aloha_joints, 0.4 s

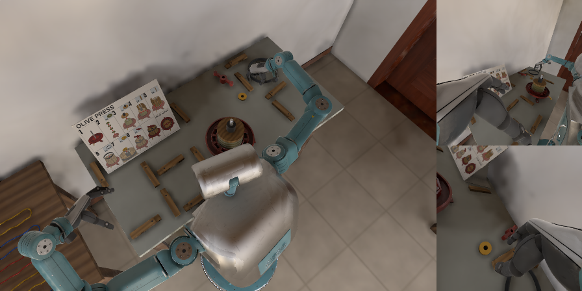R joints 81 91 -58 80 110 -65 -35, 506 -571 883, 0 1 -100, 94 35 0, 30, tips 15 15 124, 15 78 125, 6 43 74. L joints 119 81 -52 95 145 -99 24, 363 324 1165, -41 -58 -71, -82 57 0, 96, tips 15 12 123, 21 -106 124, 4 -106 125. Torso joints 149. Base. Camera -36 246 2107, 30 -31 -90, -70 -71 1
[2.070, 1.417, -0.903, 1.658, 2.533, -1.728, 0.427, 1.00, 0.015, 0.012, 0.123, 0.021, -0.106, 0.124, 0.004, -0.106, 0.125, 1.409, 1.585, -1.015, 1.394, 1.917, -1.128, -0.606, 0.32, 0.015, 0.015, 0.124, 0.015, 0.078, 0.125, 0.006, 0.043, 0.074, 0.149, 0.000, 0.000, 0.000]

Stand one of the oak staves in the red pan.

[2.073, 1.414, -0.901, 1.656, 2.532, -1.730, 0.430, 1.00, 0.015, 0.012, 0.123, 0.021, -0.106, 0.124, 0.004, -0.106, 0.125, 1.412, 1.724, -1.283, 1.388, 1.984, -0.854, -0.543, 0.32, 0.015, 0.015, 0.124, 0.015, 0.078, 0.125, 0.006, 0.043, 0.074, 0.148, 0.000, 0.000, 0.000]
